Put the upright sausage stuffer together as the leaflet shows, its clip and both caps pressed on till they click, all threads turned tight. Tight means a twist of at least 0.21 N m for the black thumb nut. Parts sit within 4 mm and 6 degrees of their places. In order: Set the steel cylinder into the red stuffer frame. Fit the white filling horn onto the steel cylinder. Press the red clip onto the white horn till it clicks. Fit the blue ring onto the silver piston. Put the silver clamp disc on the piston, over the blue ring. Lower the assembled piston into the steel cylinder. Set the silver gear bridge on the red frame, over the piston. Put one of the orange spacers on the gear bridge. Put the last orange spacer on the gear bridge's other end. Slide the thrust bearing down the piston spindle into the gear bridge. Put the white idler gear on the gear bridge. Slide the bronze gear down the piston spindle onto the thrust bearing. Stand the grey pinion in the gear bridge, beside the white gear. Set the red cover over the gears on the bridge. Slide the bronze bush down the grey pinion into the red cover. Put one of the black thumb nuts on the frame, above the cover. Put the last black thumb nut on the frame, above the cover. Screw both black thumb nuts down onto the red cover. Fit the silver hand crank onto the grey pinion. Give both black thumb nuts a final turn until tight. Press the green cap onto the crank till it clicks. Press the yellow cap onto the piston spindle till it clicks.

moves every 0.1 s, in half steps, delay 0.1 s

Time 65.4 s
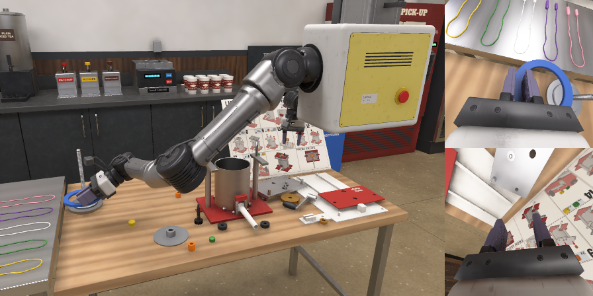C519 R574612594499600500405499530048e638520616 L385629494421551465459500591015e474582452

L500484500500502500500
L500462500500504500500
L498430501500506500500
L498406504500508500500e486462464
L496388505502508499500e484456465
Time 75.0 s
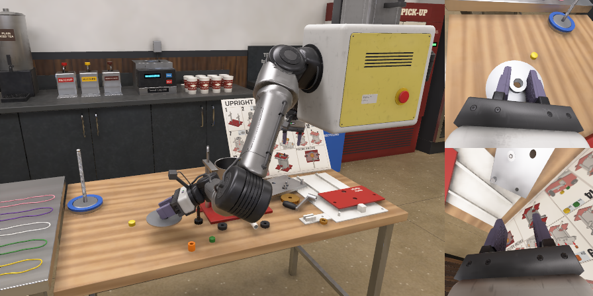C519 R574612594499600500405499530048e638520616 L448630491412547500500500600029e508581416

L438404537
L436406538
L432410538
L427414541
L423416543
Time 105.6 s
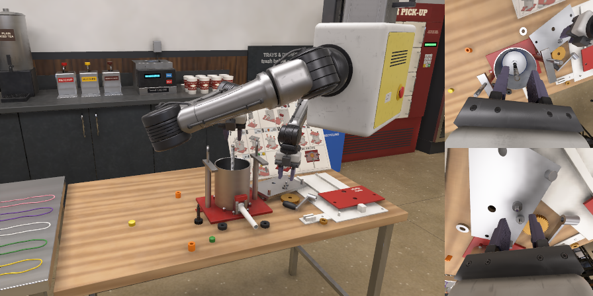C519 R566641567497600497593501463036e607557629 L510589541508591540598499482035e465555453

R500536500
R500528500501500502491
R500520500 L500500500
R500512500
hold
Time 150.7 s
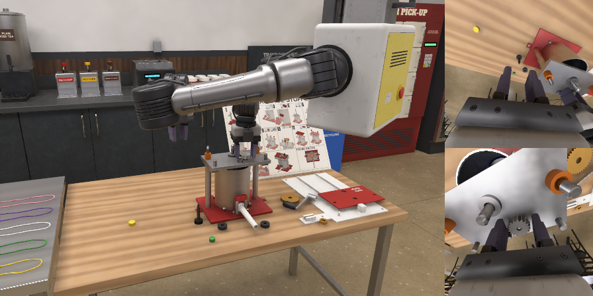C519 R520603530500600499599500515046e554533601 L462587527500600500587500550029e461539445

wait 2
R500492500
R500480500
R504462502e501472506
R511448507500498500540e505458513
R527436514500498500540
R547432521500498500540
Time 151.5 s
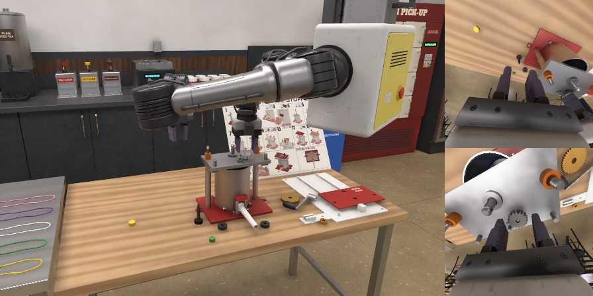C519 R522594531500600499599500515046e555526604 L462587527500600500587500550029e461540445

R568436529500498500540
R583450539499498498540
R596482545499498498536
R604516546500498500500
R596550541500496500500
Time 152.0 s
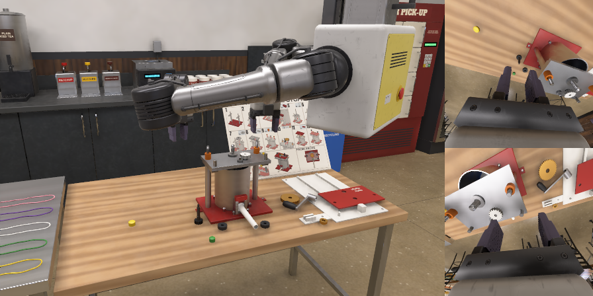C519 R542583540500600499599500517076e569520618 L462586527500600500587500550029e461540445

R582572537
R561594529502496499500
R543610521502496499500
R529618513500496500500e523576503
R525622511500496500500
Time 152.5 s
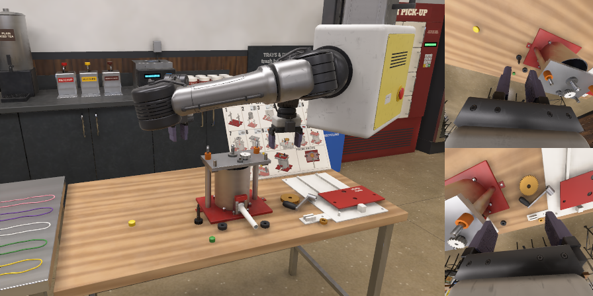C519 R559606548500600499598500520089e580537624 L462586527500600500587500550029e461540445

R522620510
R522622510500498500500
R522614510
R518602508501498502500e533570490
R513572506e537562492
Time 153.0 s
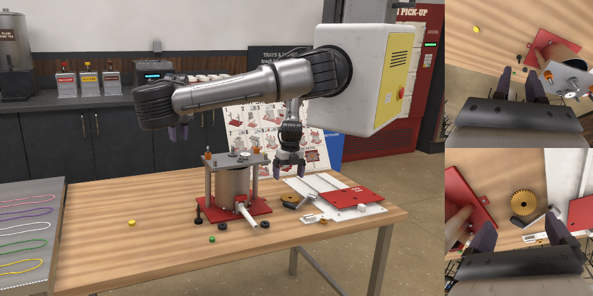C519 R565637551500600499597500523089e587557621 L462587527500600500587500550029e461539445

R509542504500498500500e527540495
R504518502e512516497
hold
hold
hold
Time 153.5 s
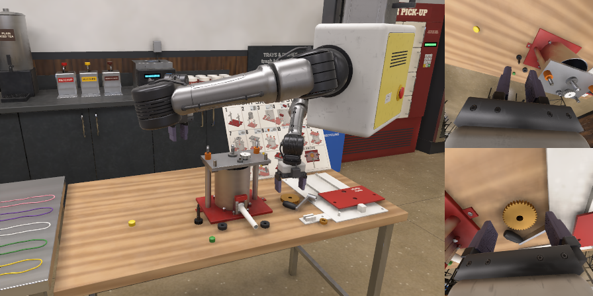C519 R567645551500600499597500524089e591563621 L462586527500600500587500550029e461539445

R500506500
R500514500
R501528497
R502536496501500502500
R502534496
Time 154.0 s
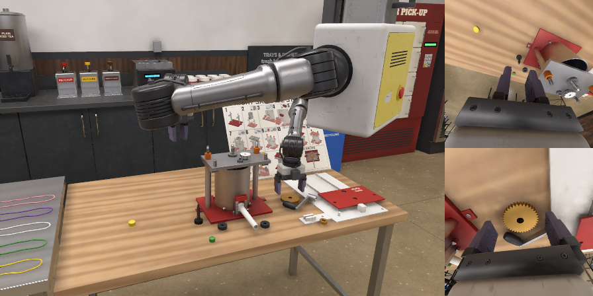C519 R567649551500600499597501524089e591564620 L462587527500600500587500550029e461540445

R502526499500502500490
R500518500
R500510500500500500500
R500504500
hold
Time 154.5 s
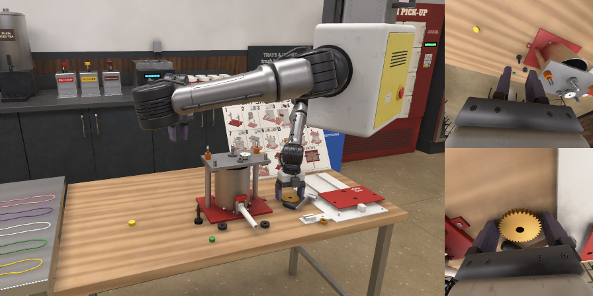C519 R567655550499600499597501523079e592568618 L462587527500600500587500550029e461540445

R500500500500500500481
hold
hold
hold
hold
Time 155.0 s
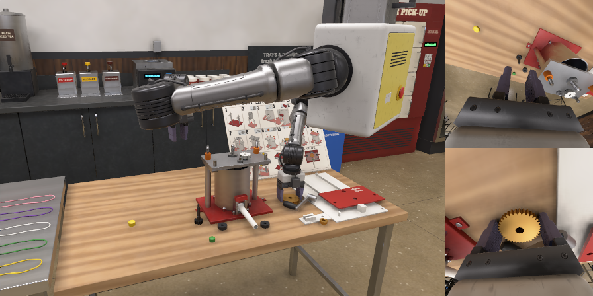C519 R567655551499600499597501524070e592568618 L462587527500600500587500550029e461540445

hold
R500496500
R500486500
R498464501502500499500
R496440500
R489412497
R482394497500502500500
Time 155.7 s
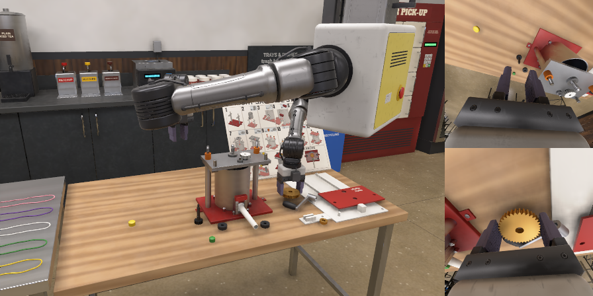C519 R566643550500600500597500523070e590563621 L462587527500600500587500550029e461540445

R475380494e471432517
R471376494500502500500e468428512
R470374492500502500500e467422510
R470374492e467416508
R470374492500502500500e471416506
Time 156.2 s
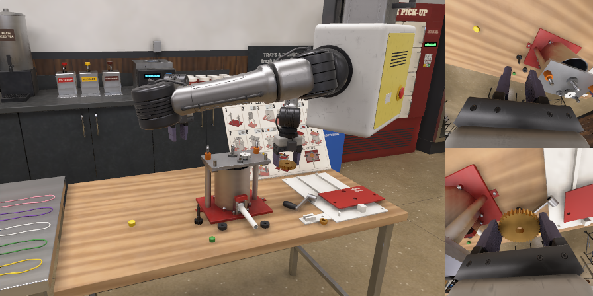C519 R559611549500600500598500521070e582543624 L462587527500600500587500550029e461540445

R470376492e472412500
R462388490500504500500
R448402487
R422436478
R401468470500502500500
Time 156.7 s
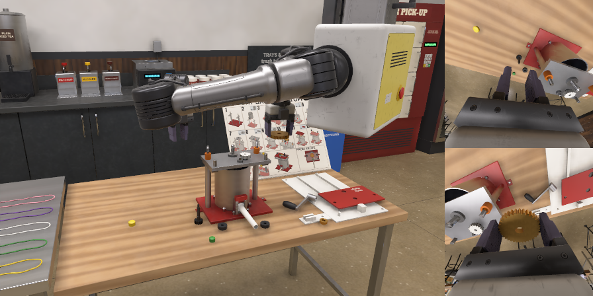C519 R547585545500600501598500519070e574524621 L463587527500600500587500550029e461540445

R385494466
R380504466498502501500
R383514467498502501500
R392518471
R420518478501502502500
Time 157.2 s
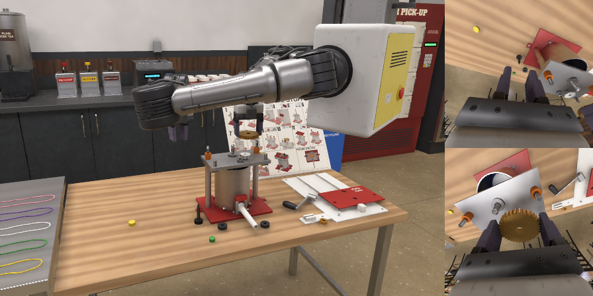C519 R520586537501600500598499518070e560526609 L462587527500600500587500550029e461540445

R448512487
R476506495
hold
hold
hold
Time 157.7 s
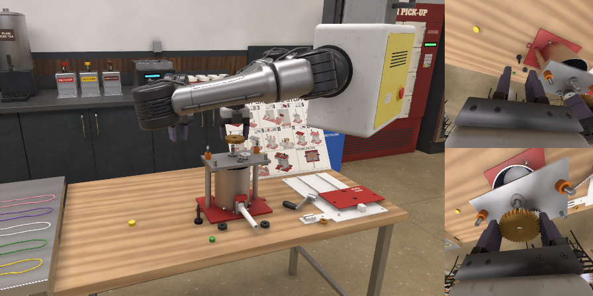C519 R510588535500600501599500517070e554528602 L462587527500600500587500550029e461540445

R499502505498502501500
R497506511498504501500
R496512521498506501500
R495518526498506501500
R496520521e508504509
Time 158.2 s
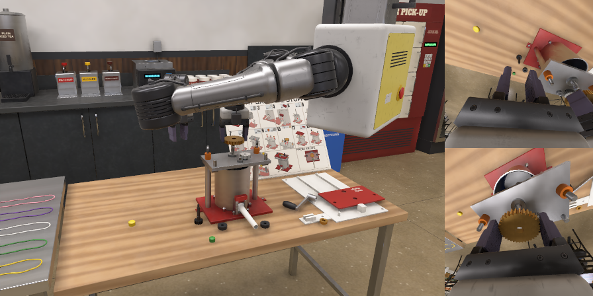C519 R510591538499600499599501514070e555529604 L462587527500600500587500550029e461540445

R497520511500502500500
R499524505500502500500
R499532503
R500536500
R500532500
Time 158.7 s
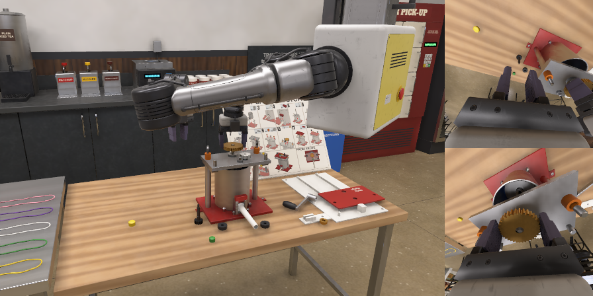C519 R509598540499600499599501512070e557533605 L462586527500600500587500550029e461540445

R500520500
R498508501
R498502501
hold
hold
R500500500500500500512
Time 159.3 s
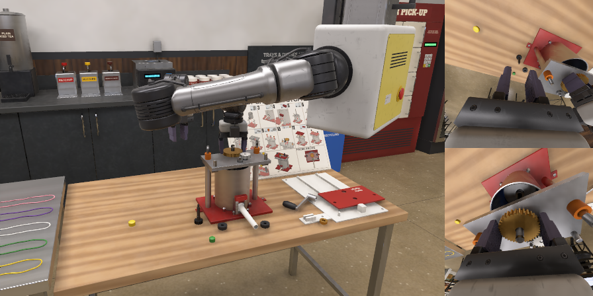C519 R509603540499600499599501512070e557536604 L462587527500600500587500550029e461540445

hold
hold
hold
hold
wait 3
R500490500 L494514490499496498497
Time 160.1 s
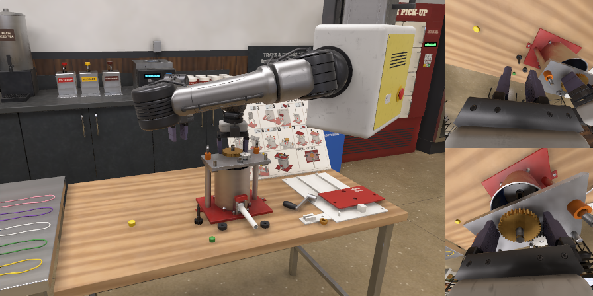C519 R509603540499600499599501512082e557536604 L462587527500600500587500550029e461540445

R500476500 L489532477498488497500
R500456500 L480560458497476490500
R500444500 L474582444495468487500
R500448500 L479600436491460484500
R500466500 L494606439489454481500e516530468
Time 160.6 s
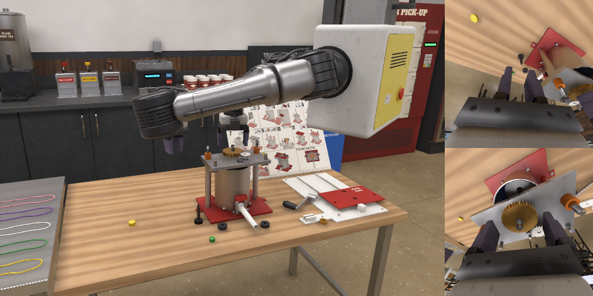C519 R509594540499600499599501512082e557532605 L459598519507600498578496562026e463544439

R500484500 L522608450486450480500
L548602463484450481500
L573590482484452484500
L585572499485458486500
L571548507487470489500
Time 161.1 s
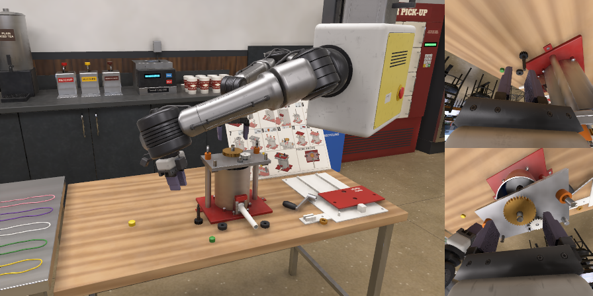C519 R509590540499600499599501512082e557529605 L466625507526596492543496590026e467554434

L545530506491482493500
L520512502496492498500
L507504500
hold
hold
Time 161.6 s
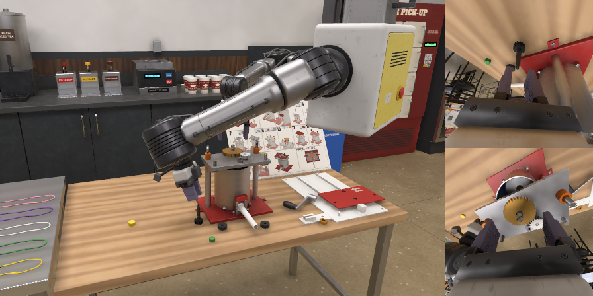C519 R509590540499600499599501512082e557529605 L477632508532594490528500596026e469560437

hold
L501508497502498499500
L503518494502496499500
L507534491499494498500
L508544493
L510546497500498500500
